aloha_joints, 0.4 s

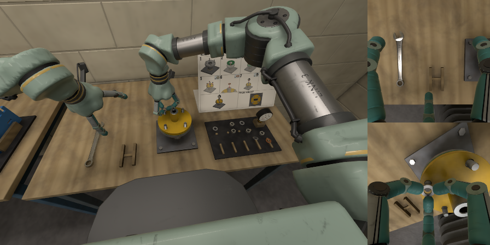R joints 103 8 -110 84 -101 88 16, 516 12 955, 1 0 -100, -87 -50 0, 17, tips 0 -18 133, 14 8 133, -14 7 133. L joints 108 51 -100 132 -138 97 -7, 478 216 1030, 48 0 -88, 43 -87 23, 142, tips 0 82 147, 71 -41 147, -71 -41 147. Torso joints 363. Base. Head -8 52. Camera 101 -9 1391, 61 -9 -79, -14 -99 0
[1.878, 0.892, -1.754, 2.312, -2.404, 1.693, -0.115, 1.00, 0.000, 0.082, 0.147, 0.071, -0.041, 0.147, -0.071, -0.041, 0.147, 1.804, 0.133, -1.914, 1.466, -1.758, 1.536, 0.283, 0.12, 0.000, -0.018, 0.133, 0.014, 0.008, 0.133, -0.014, 0.007, 0.133, 0.363, 0.000, 0.000, 0.000, -0.142, 0.900]

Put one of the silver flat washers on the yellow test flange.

[1.878, 0.891, -1.754, 2.312, -2.404, 1.693, -0.115, 1.00, 0.000, 0.082, 0.147, 0.071, -0.041, 0.147, -0.070, -0.041, 0.146, 1.783, 0.133, -1.921, 1.470, -1.771, 1.518, 0.298, 0.02, 0.000, -0.013, 0.130, 0.006, 0.004, 0.128, -0.007, 0.002, 0.128, 0.363, 0.000, 0.000, 0.000, -0.142, 0.900]
